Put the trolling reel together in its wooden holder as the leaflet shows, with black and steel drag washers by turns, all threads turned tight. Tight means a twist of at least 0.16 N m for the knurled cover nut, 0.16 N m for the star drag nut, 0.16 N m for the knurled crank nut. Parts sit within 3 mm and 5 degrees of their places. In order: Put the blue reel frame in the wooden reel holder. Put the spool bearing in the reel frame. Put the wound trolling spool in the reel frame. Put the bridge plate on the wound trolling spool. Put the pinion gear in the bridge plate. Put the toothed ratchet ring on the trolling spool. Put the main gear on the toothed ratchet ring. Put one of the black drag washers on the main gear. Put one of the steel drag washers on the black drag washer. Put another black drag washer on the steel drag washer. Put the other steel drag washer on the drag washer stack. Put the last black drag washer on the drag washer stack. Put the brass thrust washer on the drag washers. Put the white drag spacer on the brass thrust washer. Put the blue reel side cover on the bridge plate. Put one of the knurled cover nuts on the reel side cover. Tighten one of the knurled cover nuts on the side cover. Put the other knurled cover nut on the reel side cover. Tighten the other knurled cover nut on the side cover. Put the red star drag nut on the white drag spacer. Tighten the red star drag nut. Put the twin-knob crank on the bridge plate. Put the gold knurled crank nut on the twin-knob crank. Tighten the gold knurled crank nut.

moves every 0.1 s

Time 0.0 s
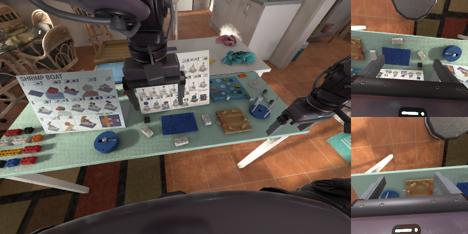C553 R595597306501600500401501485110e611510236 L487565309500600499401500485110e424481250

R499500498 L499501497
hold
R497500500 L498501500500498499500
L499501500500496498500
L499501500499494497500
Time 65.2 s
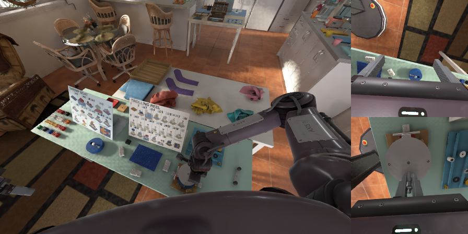C553 R524673288500600500537500593009e587569309 L360626265500600500402500519110e377535197

hold
hold
hold
hold
R501504499500499501500
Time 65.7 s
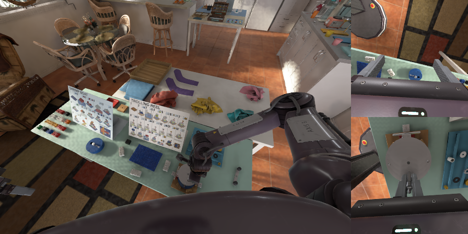C553 R524673287500600500537500593009e587570309 L360626265500600500402500519110e377535197

R501510500
R501511500500499500500
R501508499
R501505499
hold
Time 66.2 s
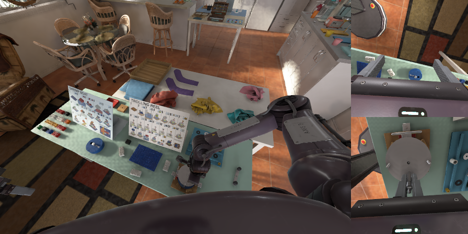C553 R524678288500600500536500593009e586572308 L360626265500600500402500519110e377535197

hold
hold
R501508499
R501516500
R501513499
R501507499500500500512
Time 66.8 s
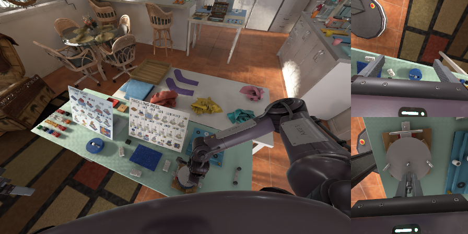C553 R524683288500600500536500593009e585575308 L360626265500600500402500519110e377535197

hold
hold
hold
hold
hold
R501488499
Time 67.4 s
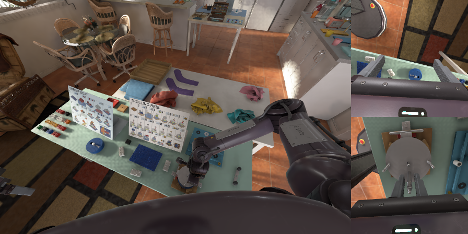C553 R524684288500600500536500593021e585575308 L360626265500600500402500519110e377535197

R501476500
R501467500
R503464500500500500504
R509470507500503500500e512478500
R518481516500506500500
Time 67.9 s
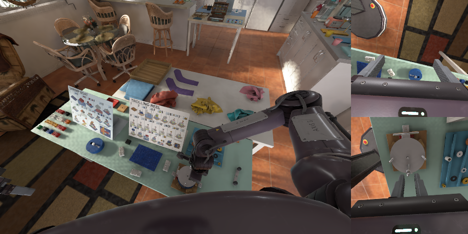C553 R525668289500600500538500593025e590566308 L360626265500600500402500519110e377535197

R530495524500507500500
R539508528500509500500
R545519526500510500500
R548526522500510500500
R548531517500510500500
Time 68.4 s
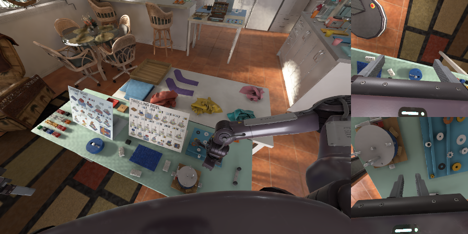C553 R545674303500600500553500585025e607562296 L360626265500600500402500519110e376535197

R546533514500509500500
R545535514500509500500
R543536514501510500500
R535537512501509500500e501516493
R525534510500507500500e496517499
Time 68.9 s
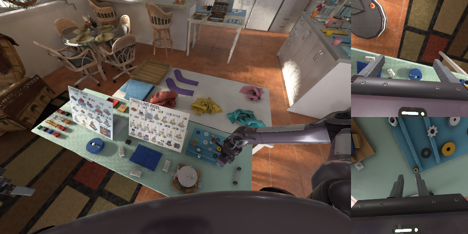C553 R568694311500600500567500574025e613567289 L360626266500600500402500519110e376535197

R513524505e494512503
R504512502e495507503
R500504500e497503502
Re499500501
hold
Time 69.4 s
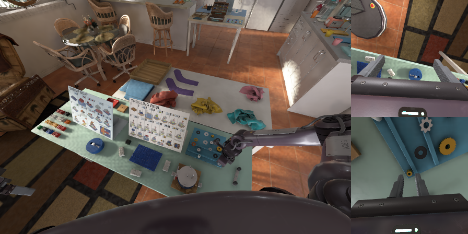C553 R571701313500600499569500572025e611571289 L360626265500600500402500519110e377535197

R501500499
R501501499
R500507499501502500500
R500513499
R500516499
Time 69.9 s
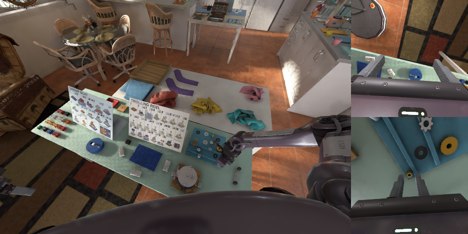C553 R571704313500600500570500571025e609573290 L360626265500600500402500519110e376535197

R500515499500501501500
R500509500
hold
hold
R501499499500500500484
hold
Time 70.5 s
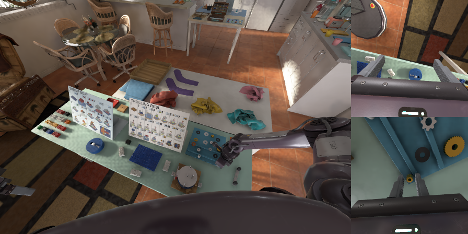C553 R571708313499600500571500570025e608576291 L360626265500600500402500519110e376535197

hold
hold
hold
hold
R501500499501500500496
R501500499501500500504
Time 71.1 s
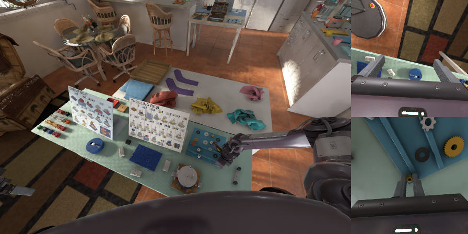C553 R571708313500600501571500570013e608576291 L360626265500600500402500519110e377535197

R501500499500500500500
R501500499
hold
R501497499
R501484499
R499470499500499500500
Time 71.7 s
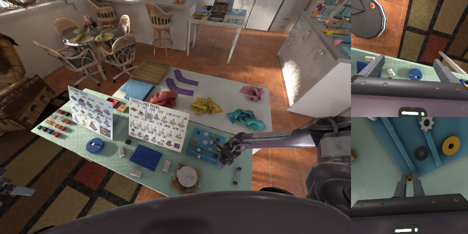C553 R571703313500600501571500570013e609574290 L360626265500600500402500519110e376535197

R489461494500493500500
R477459489500486500500
R465460486500482500500e498486507
R455462484499481500500
R450464483499480499500
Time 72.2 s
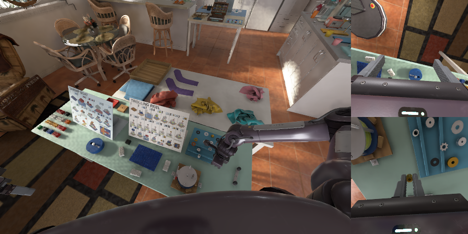C553 R554682306499600501548500588013e612565291 L360626266500600500402500519110e376535197

R449466483500480499500
R449468481500481500500
R449469479500481500500
R451473478500481500500e457499532
R455480477500482500500e453500529
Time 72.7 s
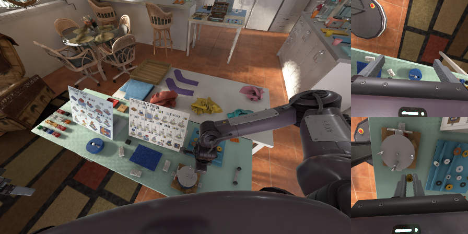C553 R526665296500600501513499599013e595564305 L360626265500600500402500519110e377535197

R465494480500485500500
R476509484500489500500
R489522491500494500500
R498527496
R502519499
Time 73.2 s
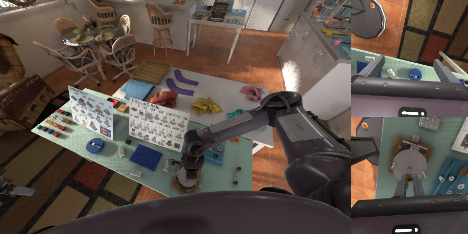C553 R517674290500600501500499600013e581571311 L361626265500600500402500519110e377535197

hold
hold
hold
hold
hold
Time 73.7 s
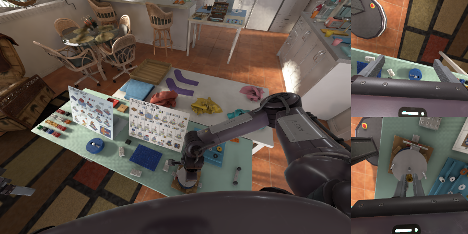C553 R517674290500600501500499600013e581572311 L360626265500600500402500519110e377535197

R501506499
R501513500
R501515500499500500500
R501514499
R501513499
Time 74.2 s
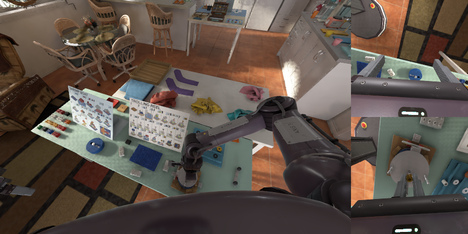C553 R517681290500600500500500600013e580575310 L360626265500600500402500519110e377535197

R501510499
R501506499
R501503500
hold
hold
hold
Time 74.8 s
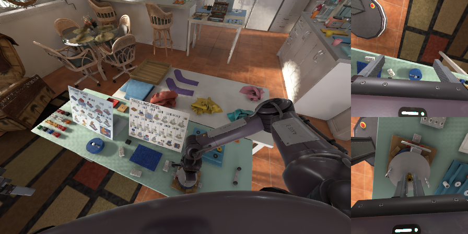C553 R517684290500600500500500600013e579576310 L360626265500600500402500519110e377535197

R501506499
R502512499
R502511499
R501506499500500501510
R501502499
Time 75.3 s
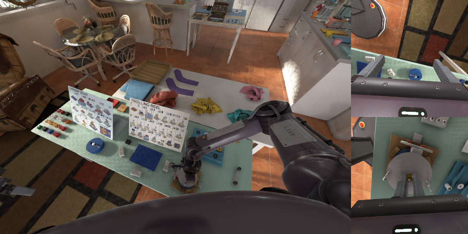C553 R517688290500600500500500600013e579578309 L360626265500600500402500519110e377535197

hold
hold
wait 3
R501500499
hold
hold
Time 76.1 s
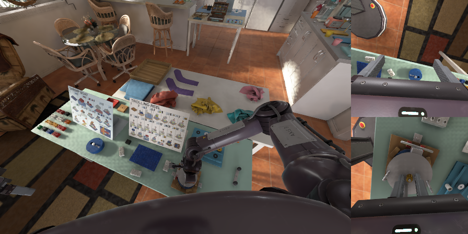C553 R517688290499600500500500600023e579579309 L360626265500600500402500519110e377535197

R501485499
R501469499
R501458500
R502455500500501500512
R506461505500509499500
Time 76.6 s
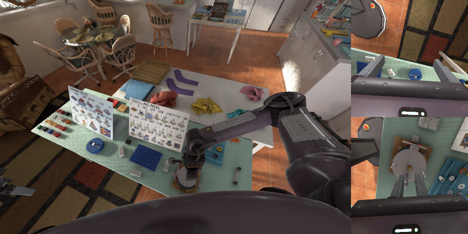C553 R517669291499600500502500600023e582571310 L360626265500600500402500519110e377535197

R513471511500517499500e514481499
R523486522500524500500
R531500531500528500500
R537512537500531500500
R539518539500534500500
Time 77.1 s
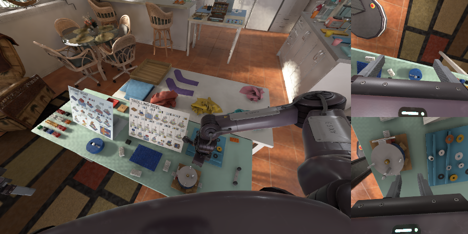C553 R532668306500600500551500586035e597565304 L360626265500600500402500519110e377535197

R539523540500535500500
R538525540500535500500
R537527538500535500500
R536529537501535500500
R535534535501535500500
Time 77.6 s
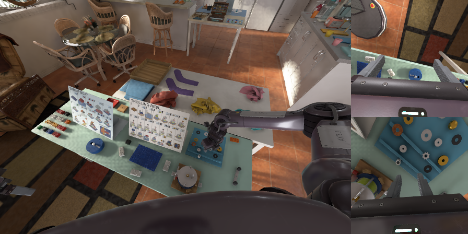C553 R552683328500600499594500535035e604569298 L360626265500600500402500519110e377535197

R532537532501534500500
R523539524501531500500e486520504
R514538514501526500500e483521505
R506526505501515500500
R502513500
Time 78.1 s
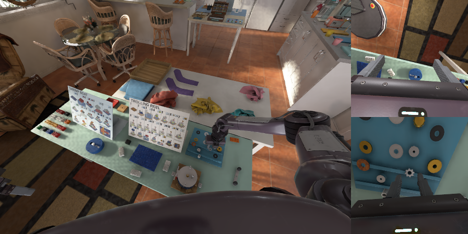C553 R560701337500600500600500491035e598578298 L360626265500600500402500519110e377535196

R501504499
R500501499
hold
hold
R501507499
R501513499
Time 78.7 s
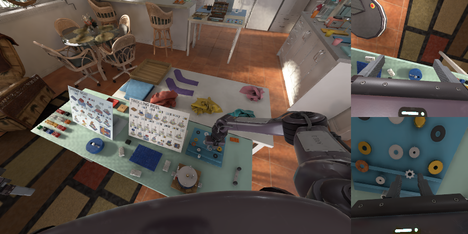C553 R560703338500600500600500492035e596580299 L360626265500600500402500519110e377535197

R501515499
R501513499
R501508499
hold
hold
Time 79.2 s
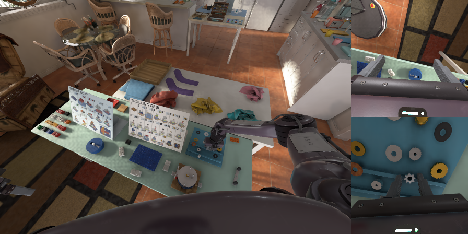C553 R560708338500600500600500492035e594583299 L360626265500600500402500519110e377535197

R501501499500500500485
hold
hold
hold
hold
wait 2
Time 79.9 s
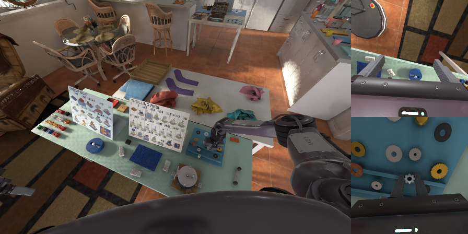C553 R560708338500600500600500492023e593583299 L360626265500600500402500519110e377535197

R501501498500499500496
hold
hold
R501489499
R500477497
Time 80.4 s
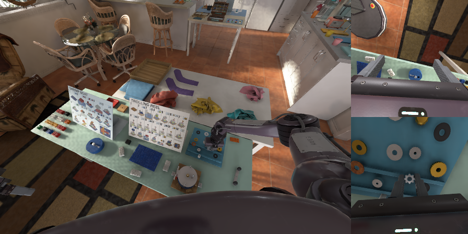C553 R560705337500600500600500493023e595582299 L360626265500600500402500519110e377535196

R497468492500496501500
R491466482499491501500
R480467474500487500500
R470470467500485500500
R466472464500484500500
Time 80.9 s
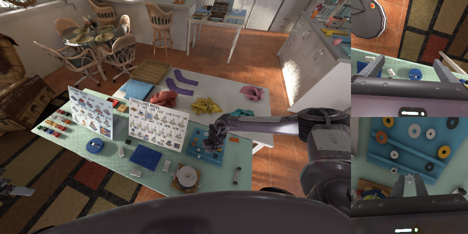C553 R550688325499600501599501514023e603573297 L360626265500600500402500519110e376535197

R465473463499484500500
R466472463499484500500e492493509
R468470462500484500500
R471469460500485500500
R474469459500485500500
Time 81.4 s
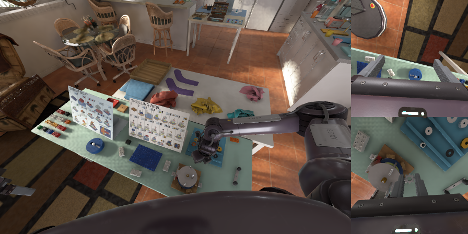C553 R532672304499600501591500542023e600570300 L360626265500600500402500519110e377535197

R478470459500484500500
R483473460499485500500
R489483465499488500500
R494494472500491500500
R498503484500495500500
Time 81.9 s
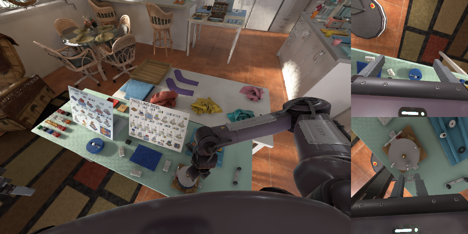C553 R525662286499600500578500562023e594570305 L360626266500600500402500519110e377535197

R500507495
R501505499
hold
R501500499500500500500
hold
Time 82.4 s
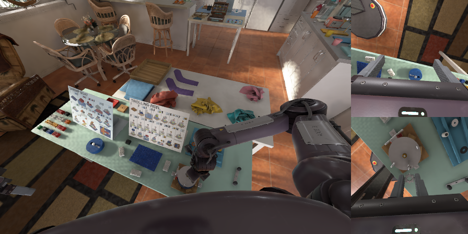C553 R525664286500600500578500562023e593572305 L360626265500600500402500519110e377535197

R500500500
R499505503
R497510505e493502503
R497512504
R499511503
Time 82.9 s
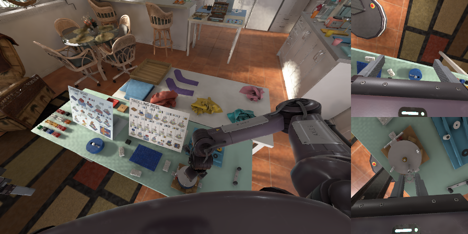C553 R523668288500600500578500562023e591573306 L360626265500600500402500519110e377535197

R501509500
R501506499
R501504499
R501504499
R501504499
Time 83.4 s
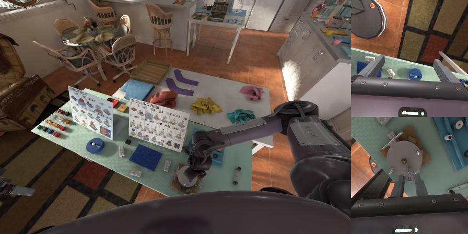C553 R523672288500600500578500562023e590574305 L360626265500600500402500519110e377535197

R501504499
R501504499
R501504499
hold
hold
R502499499
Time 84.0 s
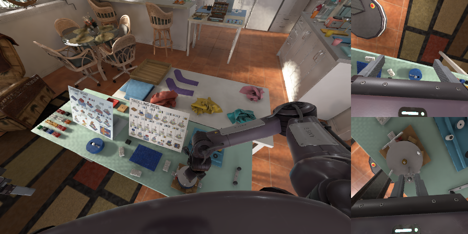C553 R523673288500600500578500562023e590575305 L360626266500600500402500519110e377535197

R502497499
hold
R501500499
R501503499
R501503499
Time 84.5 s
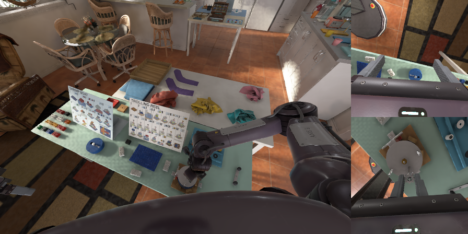C553 R523673288500600500578500562023e590575305 L360626265500600500402500519110e377535197

R501502499
hold
hold
hold
R501501500
R501503500
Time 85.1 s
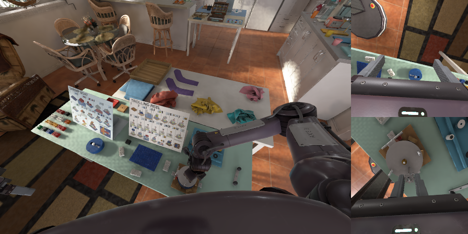C553 R523674288500600500578500562023e590576305 L360626265500600500402500519110e377535197

R501503499
hold
hold
R501500499
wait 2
R502508499
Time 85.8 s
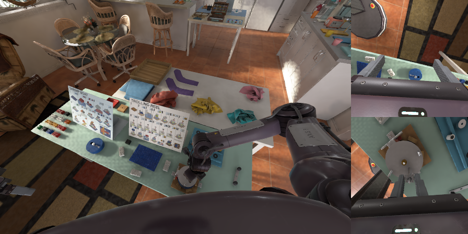C553 R523675288500600500578500562023e590576305 L360626265500600500402500519110e377535197

R502517499
R501522499
R501523500
R501522499
R501518499
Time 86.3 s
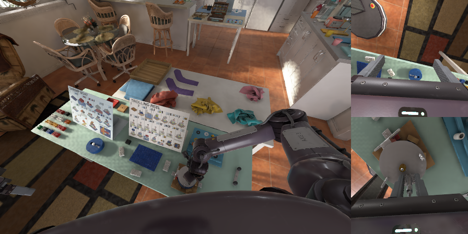C553 R523687288500600500578500562023e589581303 L360626265500600500402500519110e377535197

R501512499
R501507499500500500510
R501503499
hold
hold
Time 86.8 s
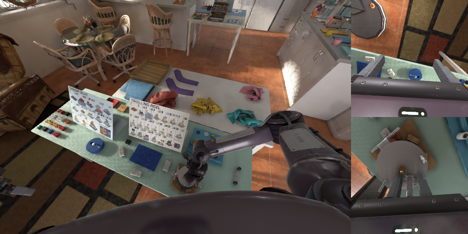C553 R523690288500600500578500562032e588583303 L360626265500600500402500519110e377535197

hold
hold
R501491500
R501481500
R501471499
R501465499e503484506
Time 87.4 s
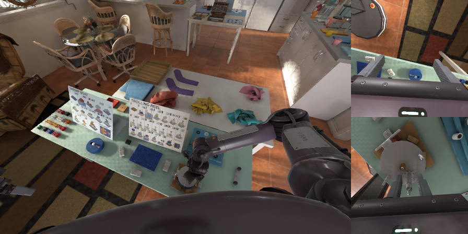C553 R523683288500600500578500562033e590580303 L360626265500600500402500519110e377535197

R501464499e502482507
R502466501500501500514
R507471508500504500500
R514479518500508500500
R524493530500512500500
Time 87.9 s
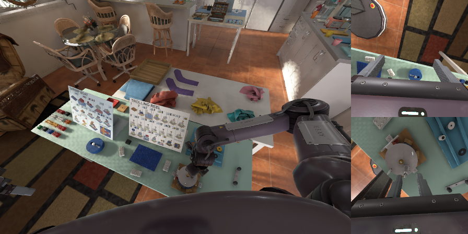C553 R526666292499600500582500557033e595571304 L360626266500600500402500519110e377535197

R534506538500514500500
R541515540500516500500
R544521539500517500500
R545524537500517500500
R546526536500517500500
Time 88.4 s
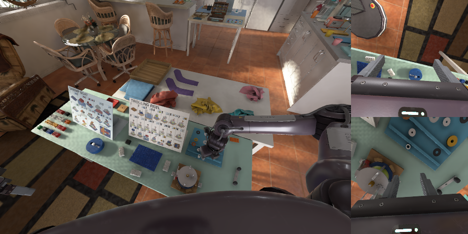C553 R547674314500600500595500530047e608567294 L360626265500600500402500519110e376535197

R546527535500516500500e507502492
R546528534501516500500e502503497
R545529534501517500500
R542531533501517500500
R532533528501515500500
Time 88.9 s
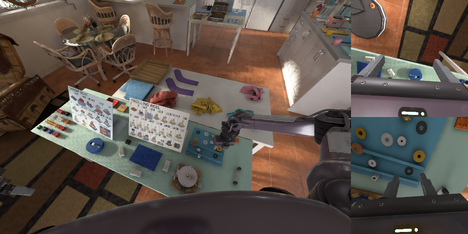C553 R571691333500600500600500498047e608571292 L360626265500600500402500519110e376535197

R523532520500512500500
R512523510500507500500
R503513503
hold
R500500499501500500500
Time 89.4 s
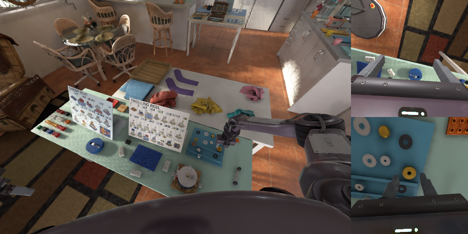C553 R577702339500600499599500487047e603577294 L360626265500600500402500519110e377535196

hold
hold
R500509499500501500500
R500517499500502500500
R500516499
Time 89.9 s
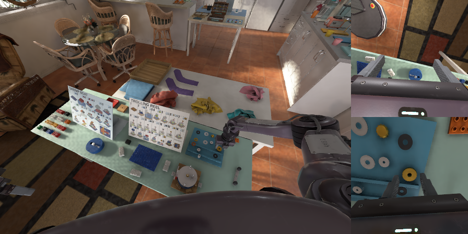C553 R577705339500600500599500485047e601580295 L360626265500600500402500519110e377535197

R500511499
R501509498
R501507499
R501504500
hold
